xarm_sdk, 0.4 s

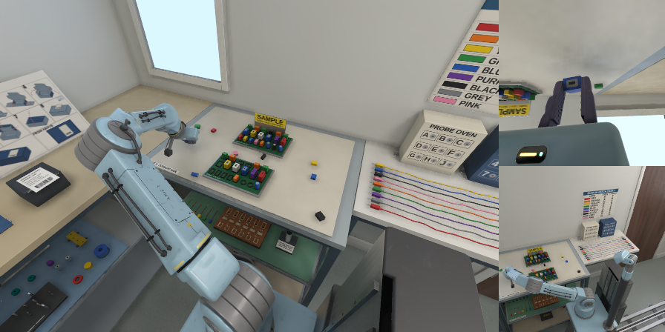R 566 -455 56, 7 -51 -86, 96 27 -8, 25. Base. Head -63 43. Camera -22 111 625, 33 -65 -68, -89 -45 0
arm.set_servo_cartesian([565.7, -454.8, 55.6, -174.4, 30.2, 108.5])
arm.set_gripper_position(290)
base.move(0.0, 0.0, 0.0)
head.move(-62.9, 43.0)

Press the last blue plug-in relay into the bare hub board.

arm.set_servo_cartesian([501.7, -435.7, 71.4, -150.3, 2.0, 135.5])
arm.set_gripper_position(0)
base.move(0.1, 0.0, 0.0)
